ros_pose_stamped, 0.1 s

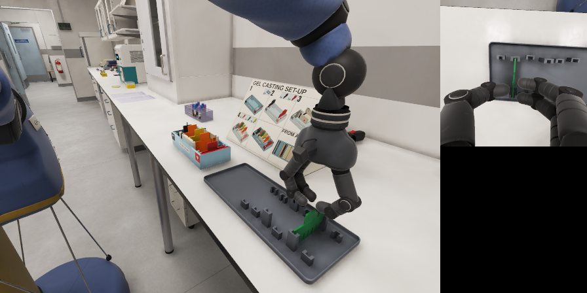R 573 -804 94, -1 -4 -100, 13 99 -4, 13, tips 0 -18 159, 15 17 160, -15 17 160. Base. Camera 199 -951 397, 58 70 -42, 77 -64 -1
pose: {position: {x: 0.5726, y: -0.8039, z: 0.0945}, orientation: {x: -0.066, y: -0.998, z: 0.018, w: 0.004}}
gripper: {position: 0.0126}
thumb: {thumb_x: 0.0000, thumb_y: -0.0184, thumb_z: 0.1588}
index: {index_x: 0.0152, index_y: 0.0166, index_z: 0.1596}
middle: {middle_x: -0.0152, middle_y: 0.0168, middle_z: 0.1597}
base: {forward: 0.0000, left: 0.0000, turn_left: 0.000}

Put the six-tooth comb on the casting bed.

pose: {position: {x: 0.5729, y: -0.8044, z: 0.0882}, orientation: {x: -0.061, y: -0.998, z: 0.020, w: 0.001}}
gripper: {position: 0.0104}
thumb: {thumb_x: 0.0000, thumb_y: -0.0164, thumb_z: 0.1573}
index: {index_x: 0.0152, index_y: 0.0151, index_z: 0.1591}
middle: {middle_x: -0.0152, middle_y: 0.0153, middle_z: 0.1592}
